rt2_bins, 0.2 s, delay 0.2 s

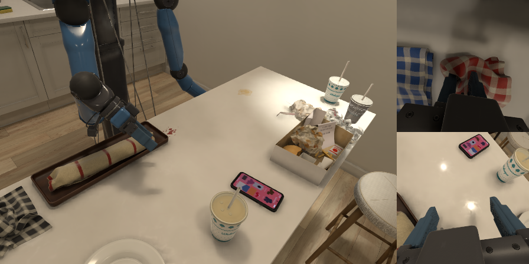R 581 -289 1058, 61 42 -67, 78 -46 42, 94. L 270 467 486, 15 -1 -99, -1 -100 0, 24. Base. Camera 1044 -637 1560, -49 61 -63, 73 68 9

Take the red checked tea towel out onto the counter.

0 128 128 128 128 128 128 0 125 130 145 128 132 126 114 128 128 128
